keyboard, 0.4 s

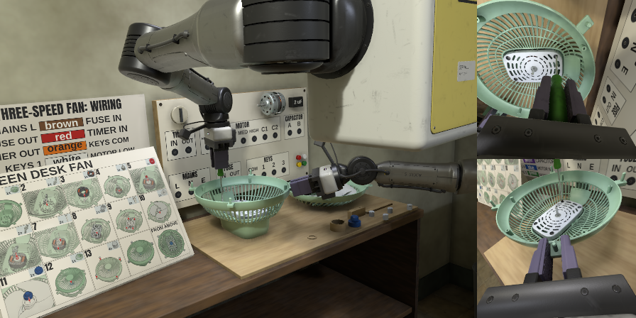R 136 298 1028, -95 26 19, 20 0 98, 16. L -67 232 1088, 0 100 0, -36 0 93, 19. Base. Camera 431, -1 20 98, 100 6 0

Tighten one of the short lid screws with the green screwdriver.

R> x7 L> d1 f4 q1 x8
